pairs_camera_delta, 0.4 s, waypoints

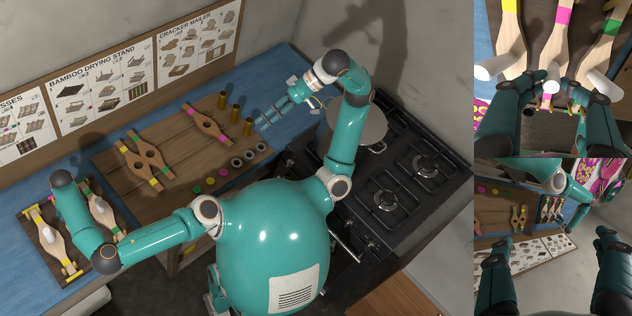R 87 -120 1252, -72 54 43, -27 36 -89, 126, tips 0 -75 146, 12 74 147, -12 74 147. L -574 200 1558, -14 56 82, 66 -56 50, 18, tips 0 18 145, 12 -17 146, -12 -17 146. Base. Camera 1600, 13 -54 -83

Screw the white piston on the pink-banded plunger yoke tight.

R: position x=+0 y=+1 z=-1 rotation rx=+0.1 ry=+0.0 rz=+0.0 index index_x=+0 index_y=+0 index_z=+0 middle middle_x=+0 middle_y=+0 middle_z=+0 | L: position x=-1 y=+3 z=-1 rotation rx=-7.5 ry=+29.7 rz=+45.8 grip=-15 thumb thumb_x=+0 thumb_y=-18 thumb_z=-7 index index_x=+0 index_y=+12 index_z=-4 middle middle_x=+0 middle_y=+13 middle_z=-5 | base forward=+0 left=+0 turn_left=+0.0
